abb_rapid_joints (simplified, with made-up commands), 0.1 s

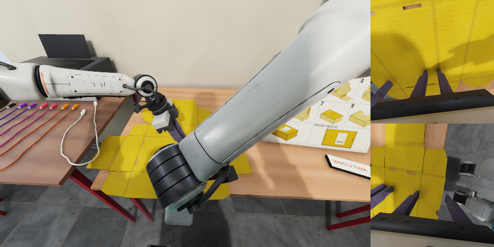R joints 133 -4 -115 126 -83 54 32, 300 17 17, 29 0 -96, -96 0 -29, 86. L joints 105 29 -112 92 -62 55 -37, 490 30 19, 0 -41 -91, 100 0 0, 30. Torso joints 239. Base. Camera 153 3 414, 74 3 -67, 4 -100 0
T_ROB_R: MoveAbsJ [132.5,-4.4,-115.5,126.3,-82.9,53.7,32.4], v10, fine, tool0;
T_ROB_R: g_MoveTo 85.5;
T_ROB_L: MoveAbsJ [104.8,28.9,-112.1,92.0,-62.4,54.9,-37.3], v10, fine, tool0;
T_ROB_L: g_MoveTo 30.0;
Set_torso [238.7];
Set_base [0.0,0.0,0.0];

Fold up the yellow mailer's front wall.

T_ROB_R: MoveAbsJ [132.0,-4.4,-116.2,125.7,-83.3,53.5,31.9], v30, fine, tool0;
T_ROB_L: MoveAbsJ [104.4,28.8,-112.4,91.9,-62.6,54.7,-37.5], v40, fine, tool0;
